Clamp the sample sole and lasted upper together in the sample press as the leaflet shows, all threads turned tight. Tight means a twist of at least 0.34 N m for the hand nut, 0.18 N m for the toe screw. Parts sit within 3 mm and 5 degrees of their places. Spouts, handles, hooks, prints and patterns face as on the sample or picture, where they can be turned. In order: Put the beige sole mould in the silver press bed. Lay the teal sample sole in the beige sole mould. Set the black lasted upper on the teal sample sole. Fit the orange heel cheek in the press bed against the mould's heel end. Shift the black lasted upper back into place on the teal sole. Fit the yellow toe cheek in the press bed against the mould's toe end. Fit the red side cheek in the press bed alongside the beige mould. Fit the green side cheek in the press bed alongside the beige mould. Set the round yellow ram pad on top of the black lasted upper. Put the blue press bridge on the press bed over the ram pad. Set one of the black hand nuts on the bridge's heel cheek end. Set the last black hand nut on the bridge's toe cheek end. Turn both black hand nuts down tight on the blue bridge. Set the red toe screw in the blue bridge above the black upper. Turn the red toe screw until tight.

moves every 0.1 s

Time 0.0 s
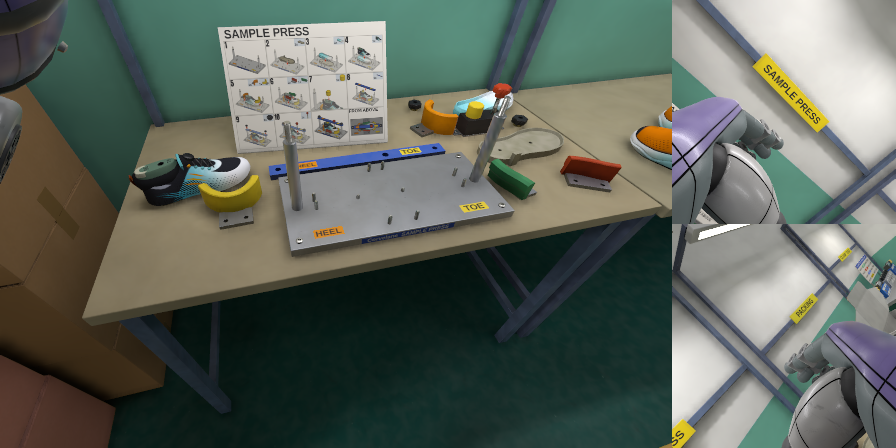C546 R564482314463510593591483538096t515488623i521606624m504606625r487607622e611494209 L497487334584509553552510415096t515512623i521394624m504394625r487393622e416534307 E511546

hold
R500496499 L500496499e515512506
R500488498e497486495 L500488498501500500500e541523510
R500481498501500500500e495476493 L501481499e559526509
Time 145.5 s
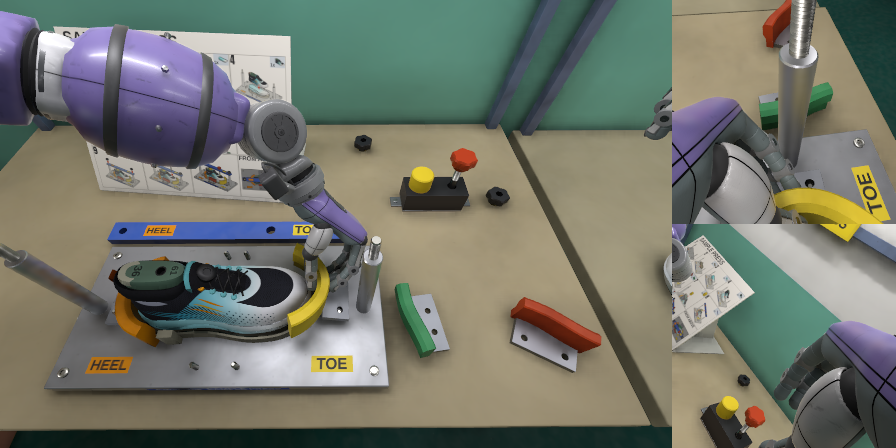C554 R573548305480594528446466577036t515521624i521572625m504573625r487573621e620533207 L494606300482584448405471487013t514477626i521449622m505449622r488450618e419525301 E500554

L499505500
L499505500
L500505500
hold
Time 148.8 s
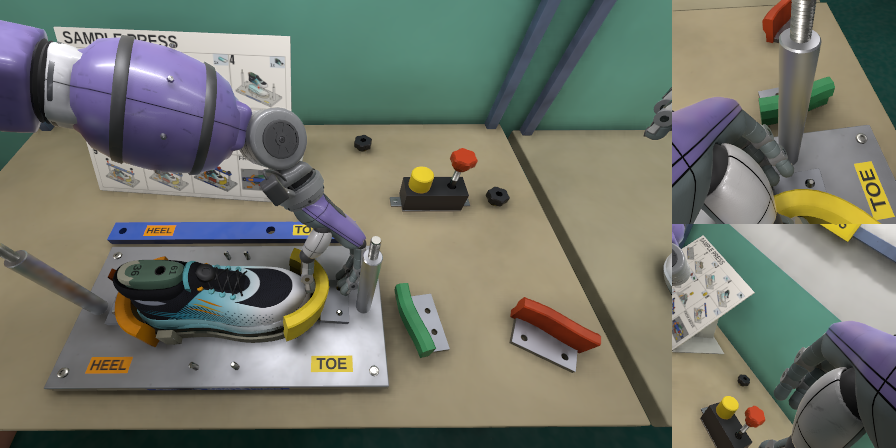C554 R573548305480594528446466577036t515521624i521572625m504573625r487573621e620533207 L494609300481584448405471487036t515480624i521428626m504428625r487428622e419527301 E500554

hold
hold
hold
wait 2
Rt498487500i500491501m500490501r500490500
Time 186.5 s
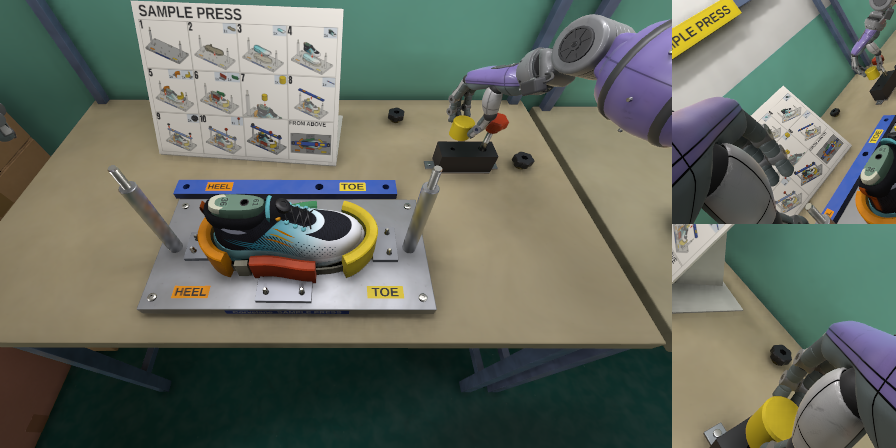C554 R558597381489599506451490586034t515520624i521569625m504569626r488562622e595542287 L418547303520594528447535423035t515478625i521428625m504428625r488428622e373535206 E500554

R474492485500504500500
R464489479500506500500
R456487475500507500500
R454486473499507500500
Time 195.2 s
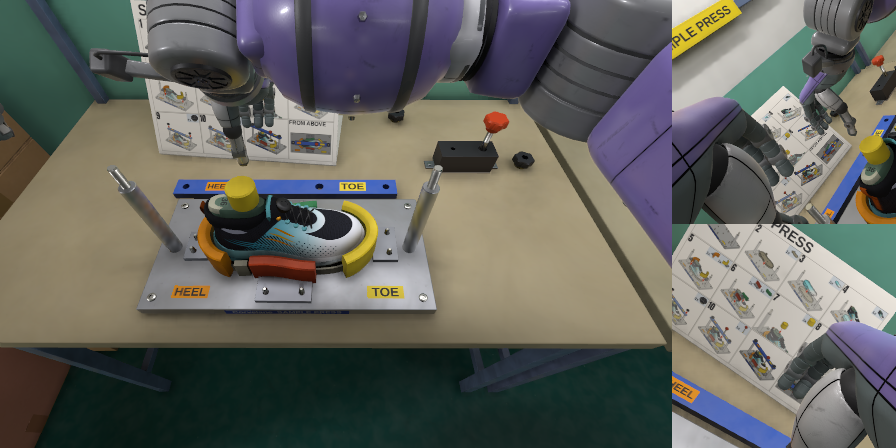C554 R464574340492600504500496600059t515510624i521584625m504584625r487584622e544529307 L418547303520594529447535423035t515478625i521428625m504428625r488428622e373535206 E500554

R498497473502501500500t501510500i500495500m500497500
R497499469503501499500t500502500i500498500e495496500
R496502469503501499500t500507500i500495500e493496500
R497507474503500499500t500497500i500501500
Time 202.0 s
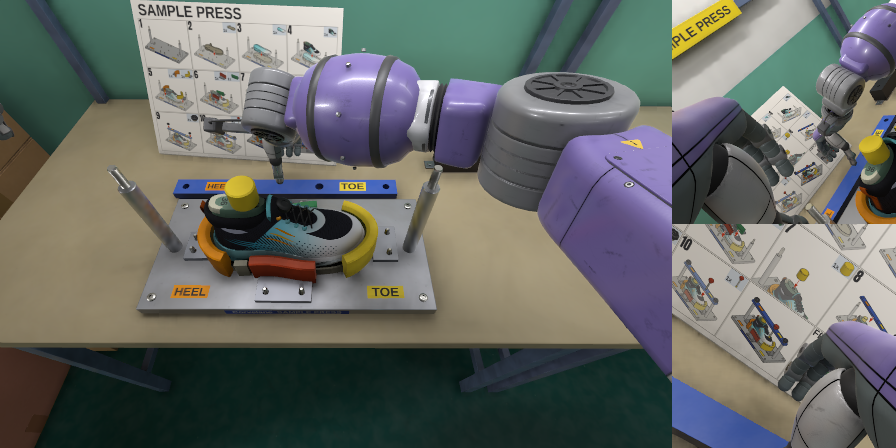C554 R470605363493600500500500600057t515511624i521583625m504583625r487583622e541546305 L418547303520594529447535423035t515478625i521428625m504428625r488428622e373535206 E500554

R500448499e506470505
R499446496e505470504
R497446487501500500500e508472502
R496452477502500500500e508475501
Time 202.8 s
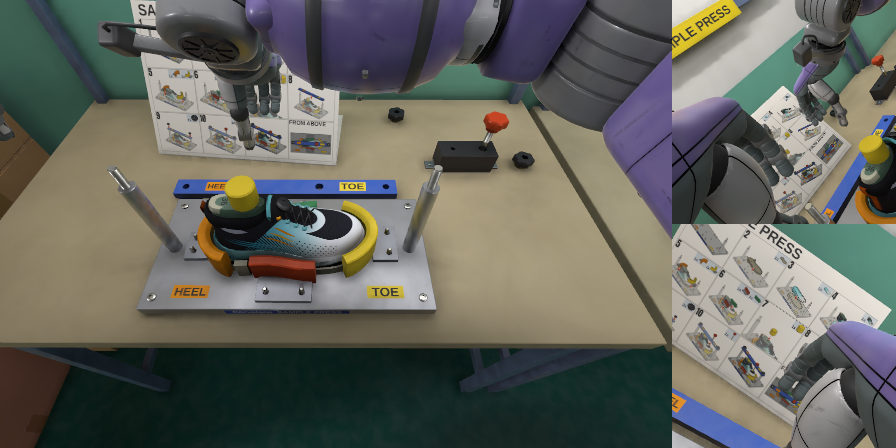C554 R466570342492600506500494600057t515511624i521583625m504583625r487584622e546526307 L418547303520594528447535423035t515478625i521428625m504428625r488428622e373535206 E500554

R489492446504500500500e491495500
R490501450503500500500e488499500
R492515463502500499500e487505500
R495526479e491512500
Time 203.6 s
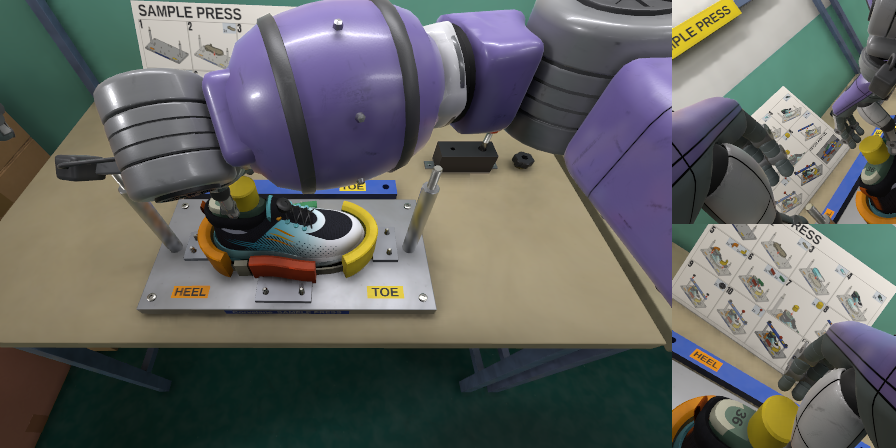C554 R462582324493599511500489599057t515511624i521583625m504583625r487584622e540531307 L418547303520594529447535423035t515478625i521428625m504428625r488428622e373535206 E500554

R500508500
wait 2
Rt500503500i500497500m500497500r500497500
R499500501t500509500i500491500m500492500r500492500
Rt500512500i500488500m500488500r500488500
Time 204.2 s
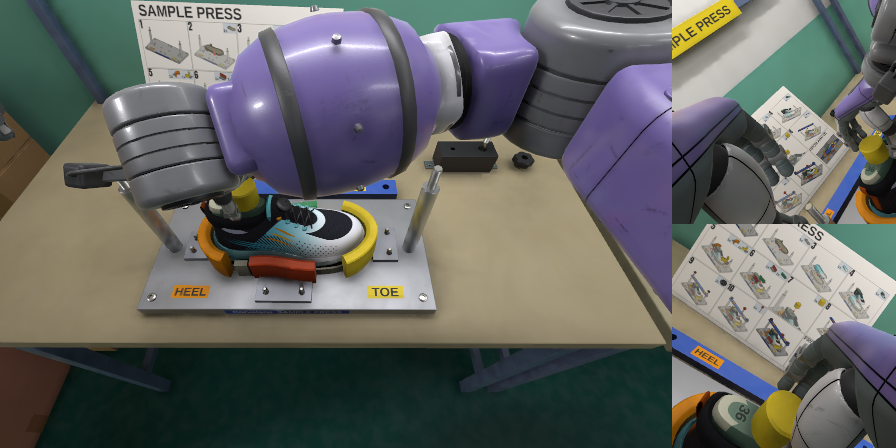C554 R462583324493599510500490599051t515514624i521580625m504580625r487580622e540533307 L418547303520594529447535423035t515478625i521428625m504428625r488428622e373535206 E500554

Rt500511500i500488500m500488500r500488500
Rt500510500i500489500m500489500
Rt500501500i501500500m500500499
Rt500507498i500499499m500500499
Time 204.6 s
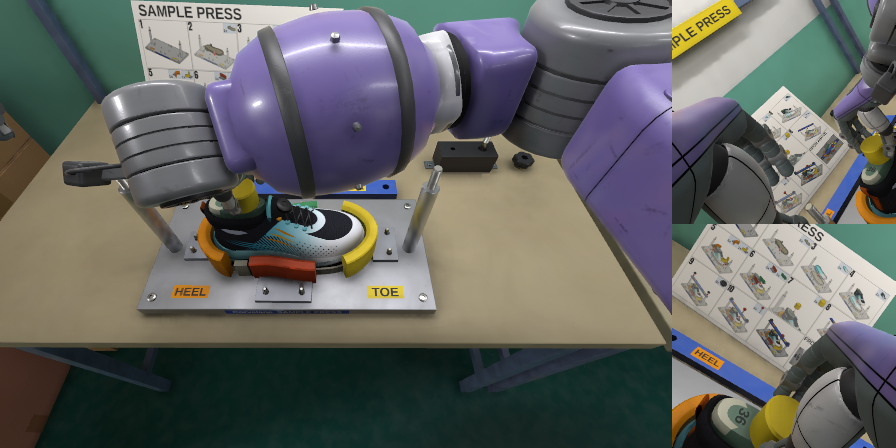C554 R462583324493599510500490599036t515520625i521571626m504571626r487569622e540532307 L418547303520594529447535423035t515478625i521428625m504428625r488428622e373535206 E500554

Rt501513496i500496498m500499498
Rt501514497i500494499m500496499
R499500499t501513497i500491498m501493498r500498500
hold
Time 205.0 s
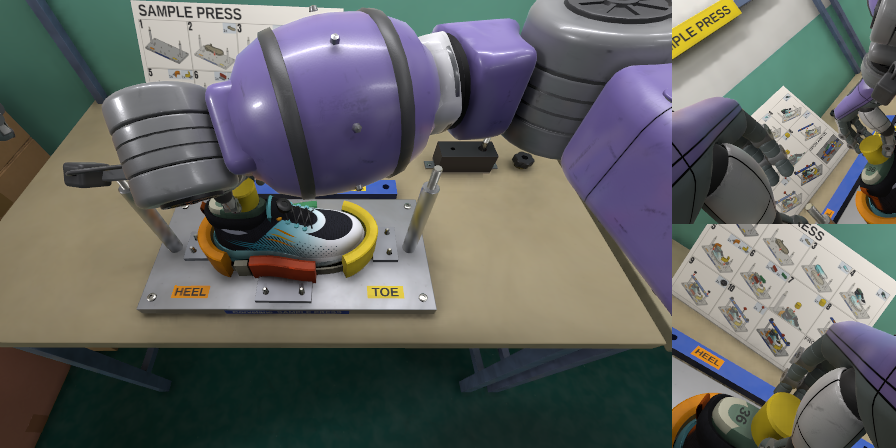C554 R462583324493599510500490599035t516522624i521572625m504573625r487568622e540533307 L418547303520594529447535423035t515478625i521428625m504428625r488428622e373535206 E500554

R499500499
Rm500494499r500499500
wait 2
Rt500507499i500496499m500497499
Rt500501500i500499500m501500500
Rt500499500i500501500m500501500r500501500
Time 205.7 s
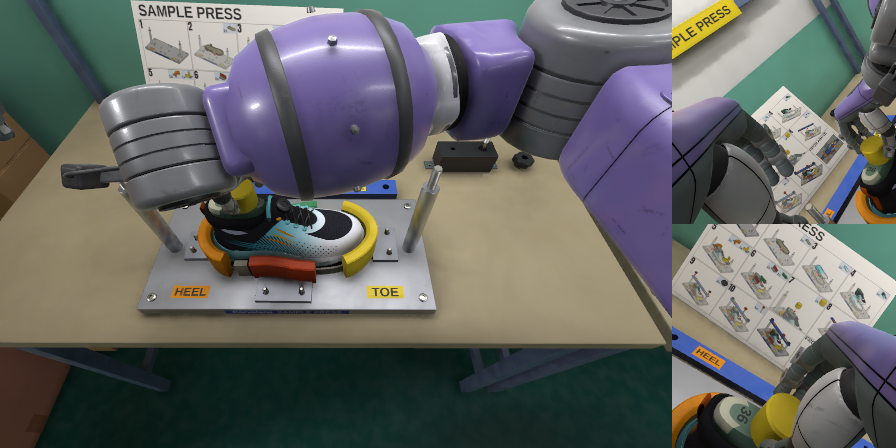C554 R462583324493599510500490599036t515521624i522572625m504573625r487566622e540533307 L418547303520594529447535423035t515478625i521428625m504428625r488428622e373535206 E500554

Rt500499500i500502500m500502500r500503500
Rt500498500i500502500m500502500r500504500
Rt500498500i500503500m500503500r500504500
Rt500492500i500508500m500508500r500512500
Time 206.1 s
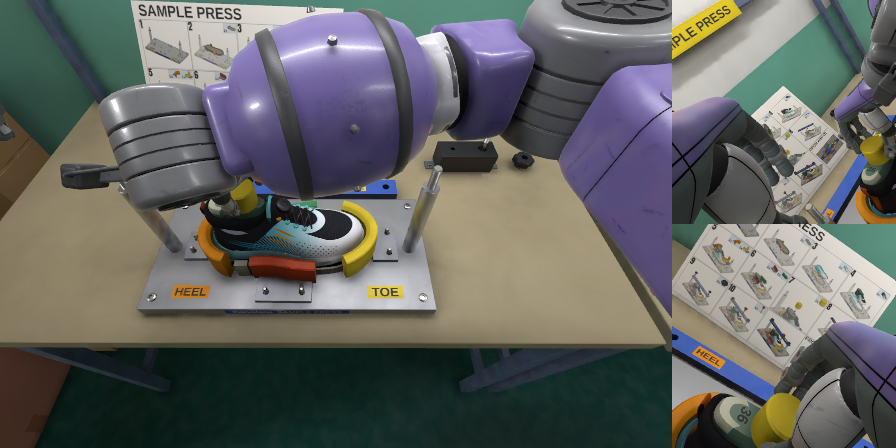C554 R462583324493599510500490599041t515519624i522574625m504575626r487570622e540533307 L418547303520594529447535423035t515478625i521428625m504428625r488428622e373535206 E500554

Rt500492500i500509500m500508500r500513500
Rt500493500r500511500
Ri499503500
hold
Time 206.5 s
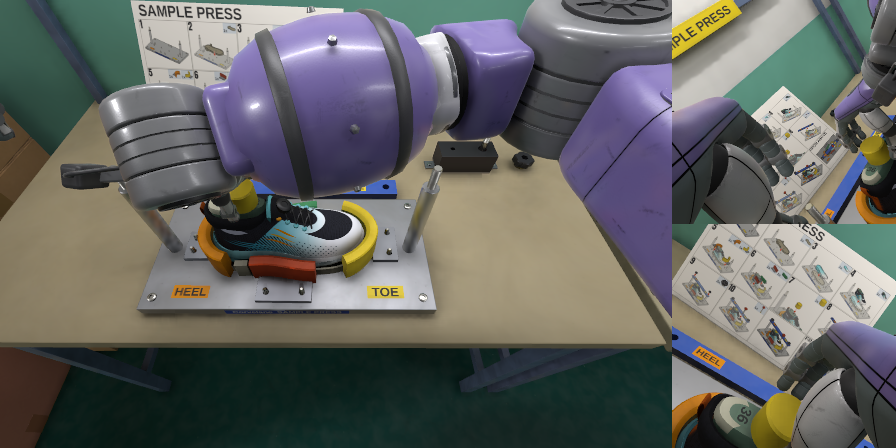C554 R462583324493599510500490599058t515510624i521583625m504583626r487584622e540533307 L418547303520594529447535423035t515478625i521428625m504428625r488428622e373535206 E500554

hold
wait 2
R500494500
R500486500
R500474501
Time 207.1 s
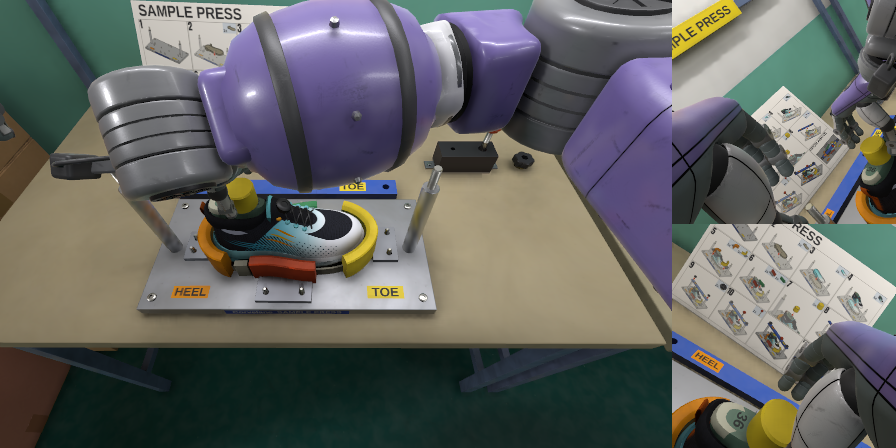C554 R462580323493599510500490599058t515510624i521583625m504583626r487584622e540531307 L418547303520594529447535423035t515478625i521428625m504428625r488428622e373535206 E500554

R501466505
R505469522498500500500e509482500
R509481540497500500500e514488500
R511495552496500501500e515496500
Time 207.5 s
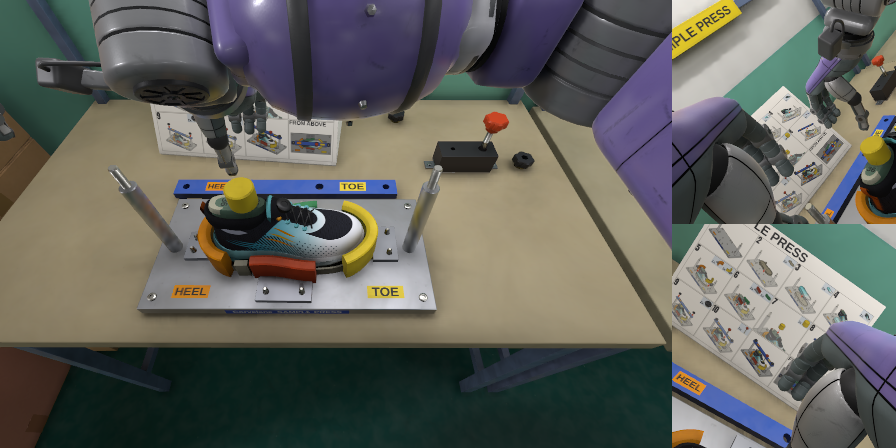C554 R464569334493599508500492600058t515510624i521583625m504583626r487584622e543525307 L418547303520594529447535423035t515478625i521428625m504428625r488428622e373535206 E500554

R512507554496500501500
R511520552496500500500
R510531549497500500500
R508541541498500500500
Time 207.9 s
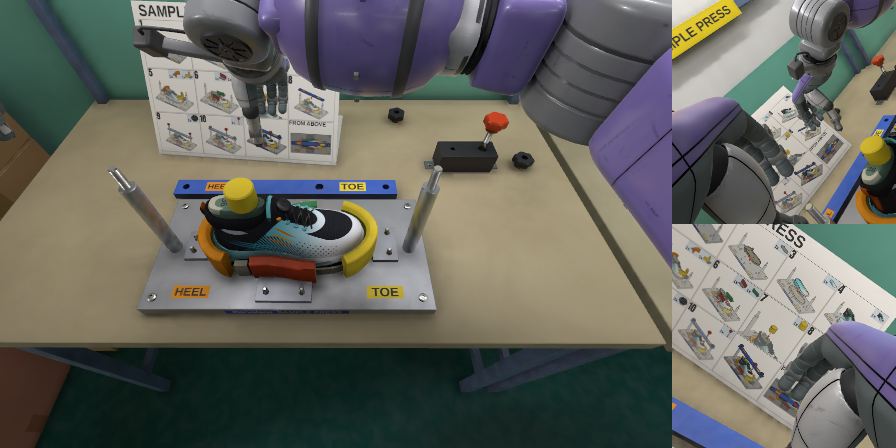C554 R468578355493600502500498600058t515510624i521583625m504583626r487584622e545530307 L418547303520594529447535423035t515478625i521428625m504428625r488428622e373535206 E500554

R507548534498500500500
R504554522e494527498
R502558511e494528497
R500559503e494529496
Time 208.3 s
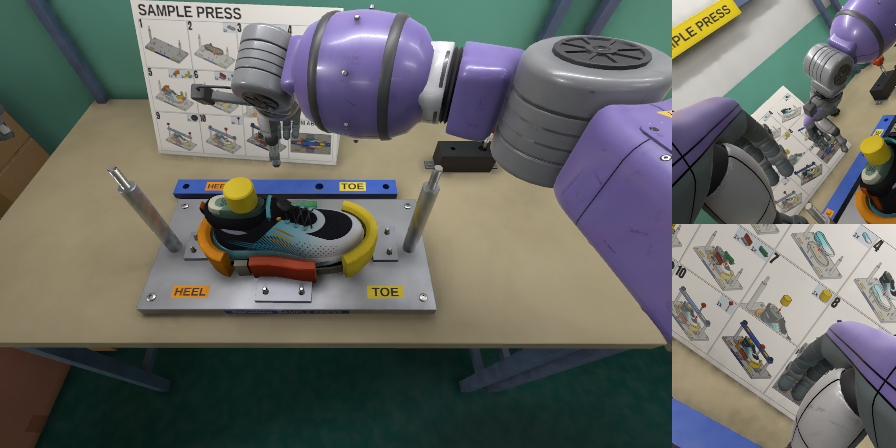C554 R470599363493600500500500600058t515510624i521583625m504583626r487584622e542540306 L418547303520594529447535423035t515478625i521428625m504428625r488428622e373535206 E500554

R499554500e493528495
R499541500
R500527500
R500512500
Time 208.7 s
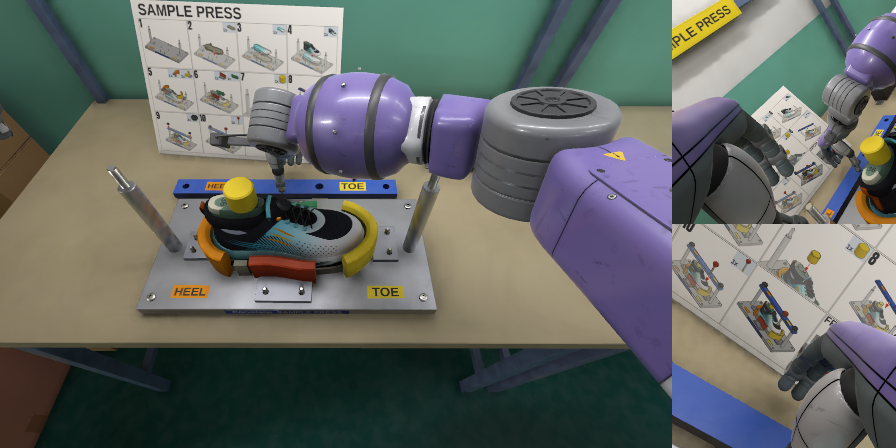C554 R470614363493600500500500600058t515510624i521583625m504583626r487584622e540549304 L418547303520594529447535423035t515478625i521428625m504428625r488428622e373535206 E500554

R500504499
hold
hold
Rt500504500i500497500m500497499r500497500
Rt500505500m500499499r500495500
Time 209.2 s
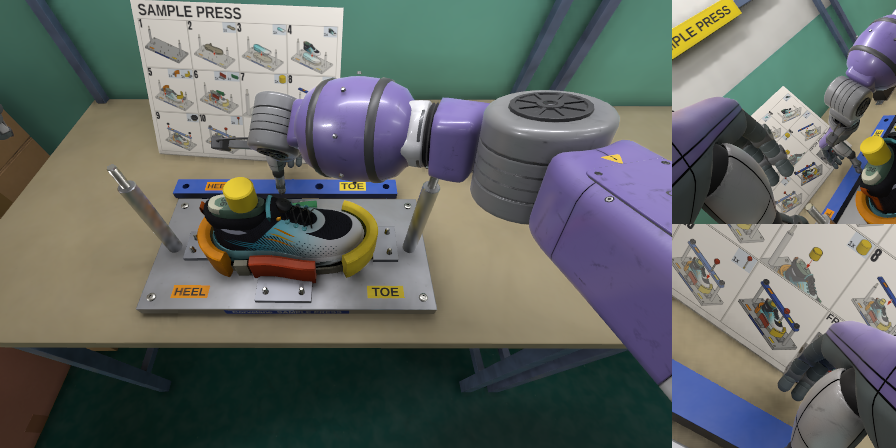C554 R470614363493600500500500600055t515512624i521582625m504582625r487582622e540550304 L418547303520594529447535423035t515478625i521428625m504428625r488428622e373535206 E500554

Rt501518498i500491499m500495499
Rt500501500i500499500m500500501
Rt500512499i500493500m500495500
Rt499494501i500501501m500499501
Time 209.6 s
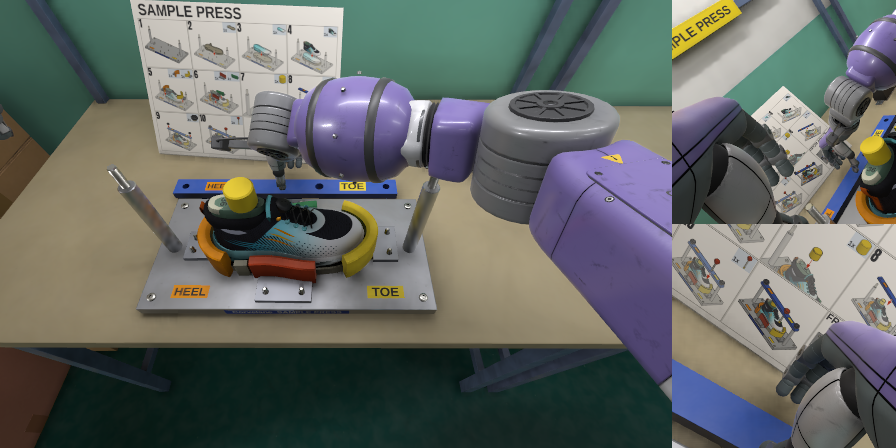C554 R470614362493600500500500600039t515523624i521575625m504578625r487579622e540550304 L418547303520594529447535423035t515478625i521428625m504428625r488428622e373535206 E500554

R500501500m500499500
R500503500
R500506500
R500508500
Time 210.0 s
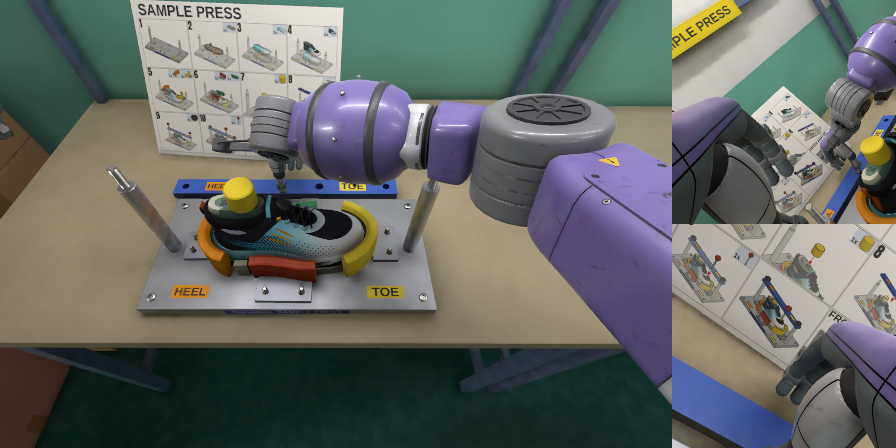C554 R470616362493600500500500600047t515516624i521578626m504578625r487579622e540550304 L418547303520594529447535423035t515478625i521428625m504428625r488428622e373535206 E500554

R500509500
R500508500
R500508500
R500508500
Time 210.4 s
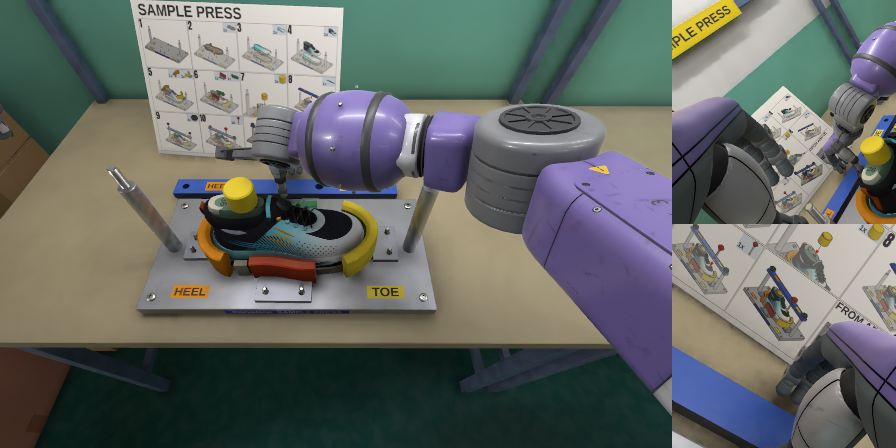C554 R470619362493600500500500600047t515516624i521578626m504578625r487579622e539552303 L418547303520594529447535423035t515478625i521428625m504428625r488428622e373535206 E500554

R500508500
R500507500
R500506500
R500505500t501499500
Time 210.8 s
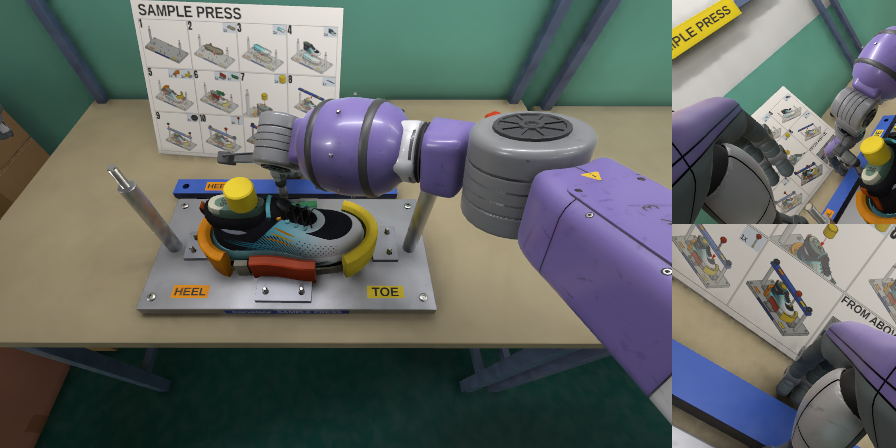C554 R470621363493600500500500600046t515517624i521578626m504578625r487579622e538554303 L418547303520594529447535423035t515478625i521428625m504428625r488428622e373535206 E500554

Rt501498500
hold
hold
R500502501t501497501
R500501502
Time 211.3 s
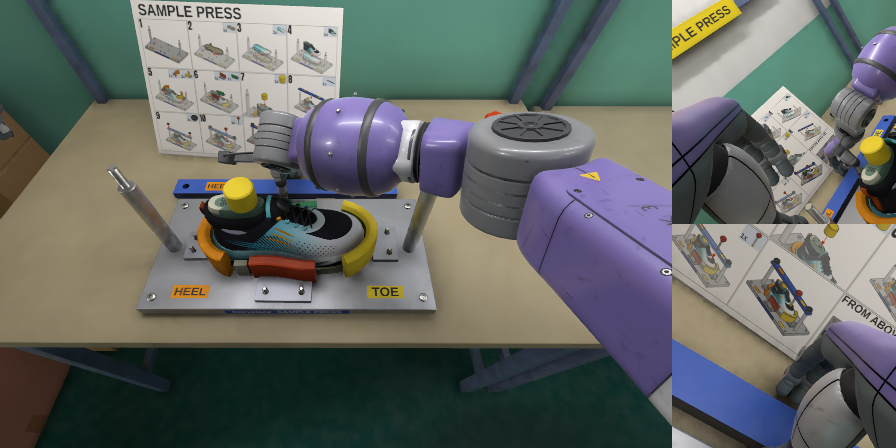C554 R470621363493600500500500600048t515515624i521578626m504578625r487579622e538554303 L418547303520594529447535423035t515478625i521428625m504428625r488428622e373535206 E500554

R500502503
R500503503
hold
R500502501
Rt500502500
Rt500503500
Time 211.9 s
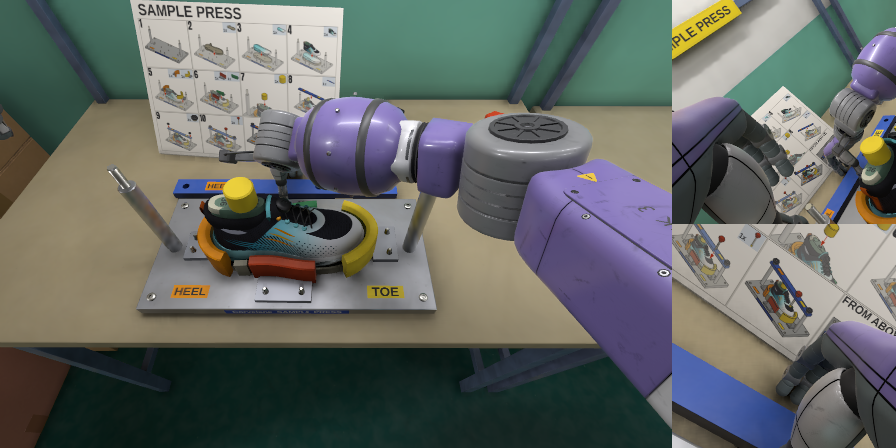C554 R470622364493600500500500600051t515512625i521578626m504578625r487579622e537554303 L418547303520594529447535423035t515478625i521428625m504428625r488428622e373535206 E500554

Rt500501500i500496500m500497500r500497500
Ri500491500m500492500r500491500
Ri500487500m500488500r500487500
Ri500494500m500489500r500494499
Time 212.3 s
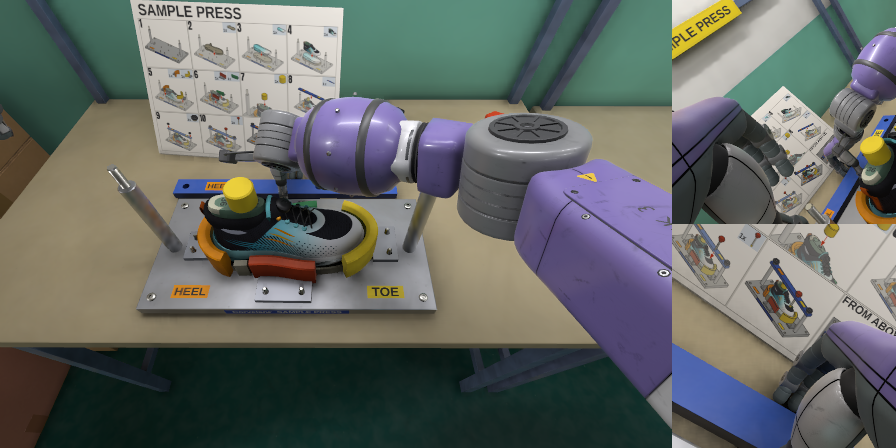C554 R470622364492600500500500600041t515512625i521567626m504569625r487568622e537554303 L418547303520594529447535423035t515478625i521428625m504428625r488428622e373535206 E500554

Ri500495500m500495500r500494499
Rt500505499i500496499m500500499r500494500
Rt501519497i500489497m500498498
Rt503535492i500483494m500493497
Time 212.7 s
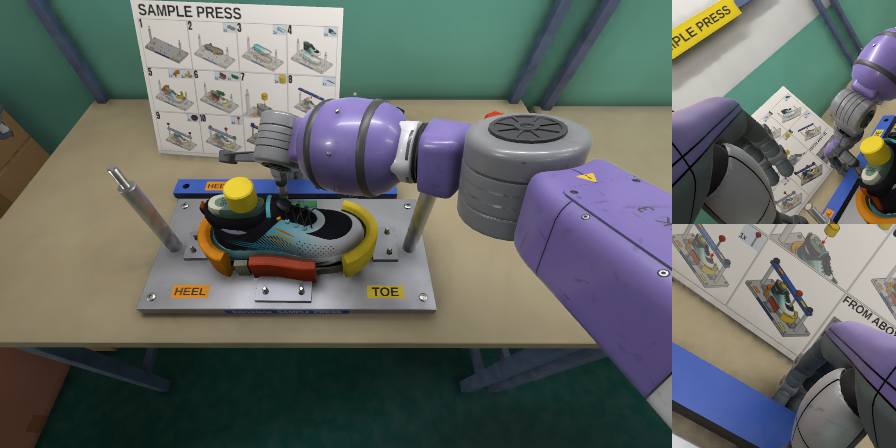C554 R470622364493600500500500600035t515514624i521564625m504565624r487564622e537554303 L418547303520594529447535423035t515478625i521428625m504428625r488428622e373535206 E500554

Rt504545486i499478490m500490496r501493497
Rt504543486i499477490r501491497
Rt504545484i499473489m500488496
R500501500500500500500r501492497
R500501500m501488496
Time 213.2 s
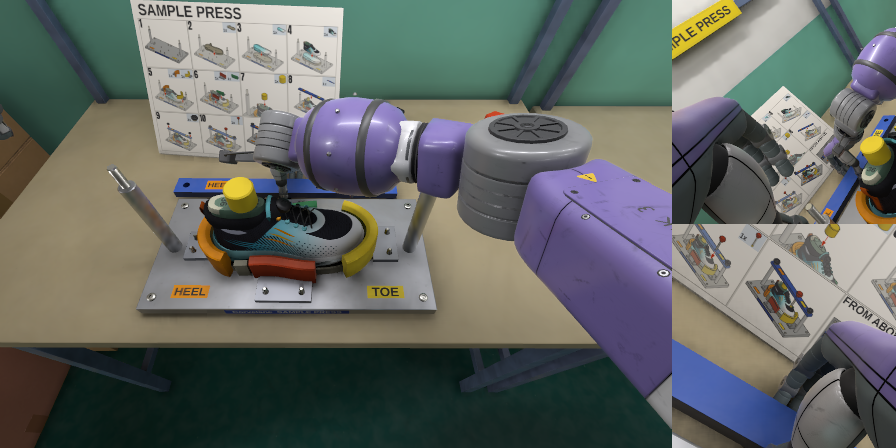C554 R470622364493600500500500600033t515516624i519564625m503564624r487564622e537554303 L418547303520594529447535423035t515478625i521428625m504428625r488428622e373535206 E500554

Rt504542486i501474490m501489496
R501500500t503539488i501477491m501490496r500493498
R501496500t503536490i502479492m501491497r500494498
R501490500t503533491i503481493m501492497
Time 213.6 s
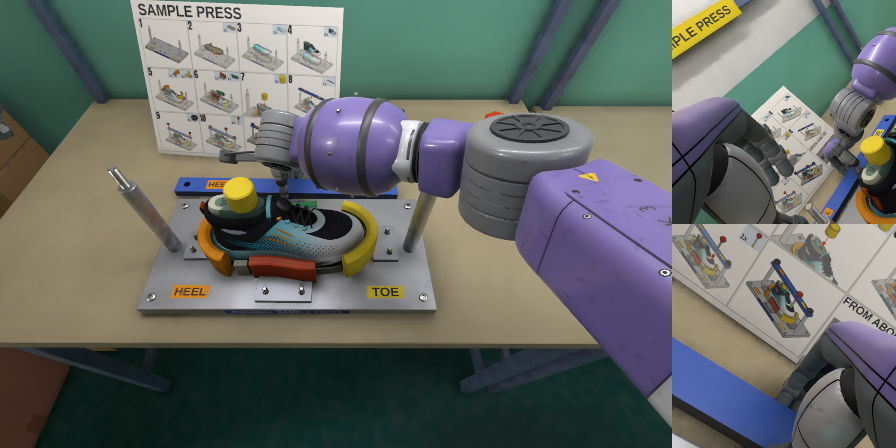C554 R470622364493600500499500600033t515515624i519564626m504564625r487564622e538554303 L418547303520594528447535423035t515478625i521428625m504428625r488428622e373535206 E500554

R500479501t502530493i502482494m501493498e503486504
R499469501t501528494
R499466501t500527494i500483494r501495498
R500474499t499527494m500494498
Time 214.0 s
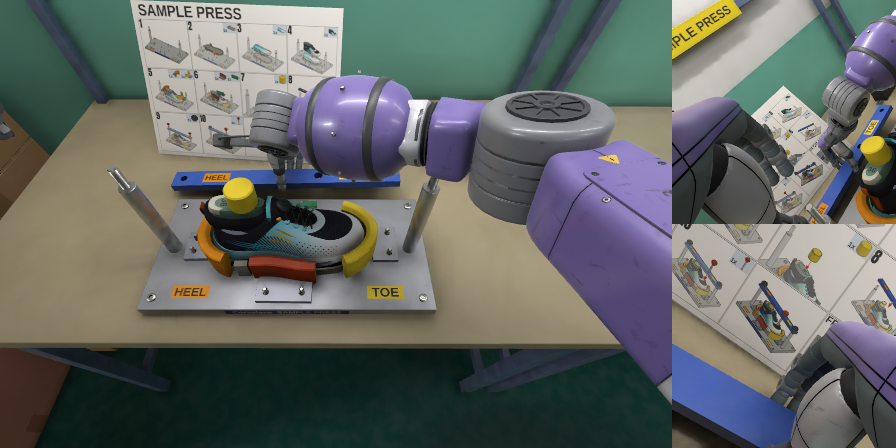C554 R470613364493600500500500600034t516514625i522563626m505564625r487563622e539549304 L418547303520594529447535423035t515478625i521428625m504428625r488428622e373535206 E500554

R500483500i499484494r501496499
Rt500530493i499483494m500493498
Rt500533492i499481493m500493497r500495498
Rm500492497r500494498
